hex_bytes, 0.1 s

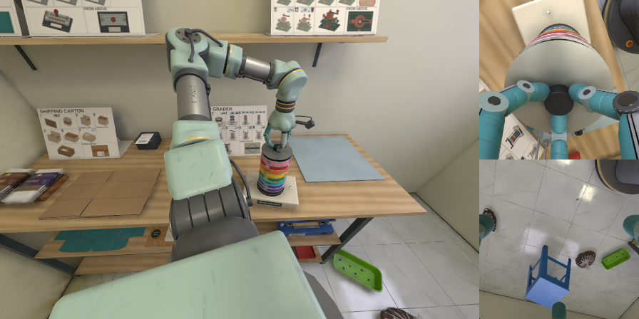R 393 326 -508, 1 100 0, 15 0 99, 140, tips 0 -79 146, 67 39 146, -68 39 147. L 145 366 498, 0 100 0, 8 0 -100, 24, tips 0 20 146, 17 -10 145, -18 -10 146. Base. Head 74 41. Camera 647, 0 66 76, 100 0 0

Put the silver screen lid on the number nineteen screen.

80080080080080080004980080080080080080080080080080B805822800800800EFC800800800800800800800800800800800800800800
